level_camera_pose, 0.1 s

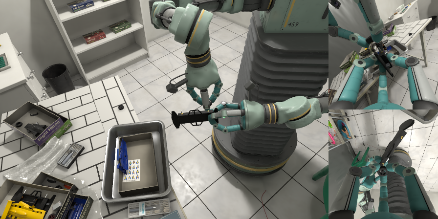R 86 455 430, 18 98 -3, 3 2 100, 19, tips 0 -17 147, 13 8 146, -17 11 147. L 104 514 420, -98 15 12, 12 2 99, 5, tips 0 18 146, 4 -5 142, -6 -5 141. Camera 1468, -6 74 67, 100 8 0
R521614358518598497503502600019t500500500i500500500m500500500 L526629355402515512512502599005t500500500i500500500m500500500

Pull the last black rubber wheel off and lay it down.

R521614358518598497503502600004t501511495i489495494m515489492 L526629355402515512512502599021t500471482i478520475m521518477
